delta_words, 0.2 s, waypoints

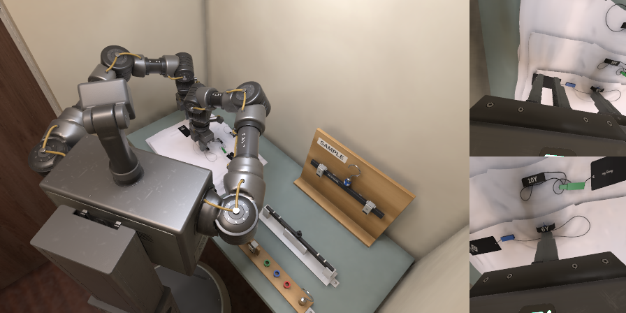R -108 968 853, 0 100 0, 65 0 -76, 0. L -174 926 989, 0 100 0, 65 0 -76, 19. Base. Camera 1005, 2 77 64, 100 -3 0

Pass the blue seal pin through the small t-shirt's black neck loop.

R right 3 down 1 away 3 L right 0 tipaway 0 B500500500
